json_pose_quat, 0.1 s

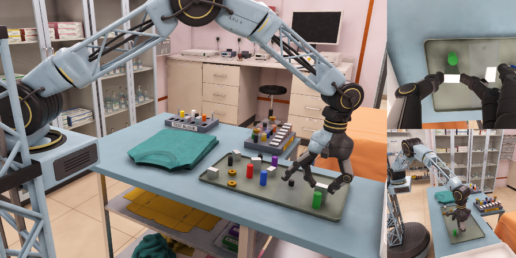R 512 -683 67, 1 4 -100, 10 99 4, 30, tips 0 -27 175, 30 105 171, 0 26 177, -30 105 171. Base. Camera -392 -756 537, 81 47 -34, 50 -86 0
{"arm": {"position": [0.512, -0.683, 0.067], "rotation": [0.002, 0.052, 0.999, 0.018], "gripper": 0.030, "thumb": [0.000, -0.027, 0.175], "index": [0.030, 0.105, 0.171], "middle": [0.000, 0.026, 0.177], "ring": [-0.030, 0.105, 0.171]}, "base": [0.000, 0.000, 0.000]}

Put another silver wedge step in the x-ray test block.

{"arm": {"position": [0.513, -0.681, 0.088], "rotation": [0.002, 0.065, 0.998, 0.018], "gripper": 0.015, "thumb": [0.000, -0.013, 0.170], "index": [0.030, 0.097, 0.175], "middle": [0.000, 0.006, 0.170], "ring": [-0.030, 0.098, 0.175]}}
